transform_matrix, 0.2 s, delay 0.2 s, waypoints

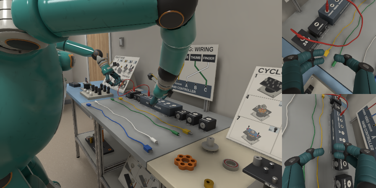R 527 -129 901, 38 66 -64, 85 3 53, 21, tips 0 -20 130, 12 18 131, -12 19 131. L 518 283 899, 35 -48 -81, -84 -54 -4, 21, tips 0 20 129, 12 -18 131, -12 -19 131. Base. Camera 25 -729 1126, 54 80 -25, 83 -56 1
right matrix: -0.366 0.849 0.381 0.527 0.749 0.025 0.662 -0.129 0.553 0.528 -0.645 0.901; gripper: 0.021; thumb: 0.000 -0.020 0.130; index: 0.012 0.018 0.131; middle: -0.012 0.019 0.131
left matrix: 0.417 -0.840 0.347 0.518 -0.693 -0.541 -0.476 0.283 0.587 -0.042 -0.808 0.899; gripper: 0.021; thumb: 0.000 0.020 0.129; index: 0.012 -0.018 0.131; middle: -0.012 -0.019 0.131
base: 0.000 0.000 0.000

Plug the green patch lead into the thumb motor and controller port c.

right matrix: -0.330 0.894 0.302 0.515 0.864 0.157 0.478 -0.177 0.380 0.419 -0.825 0.898; gripper: 0.022; thumb: 0.000 -0.021 0.130
left matrix: 0.313 -0.932 0.180 0.504 -0.849 -0.360 -0.387 0.283 0.426 -0.032 -0.904 0.895; gripper: 0.022; thumb: 0.000 0.020 0.130; index: 0.012 -0.019 0.130
base: 0.000 0.000 -0.001
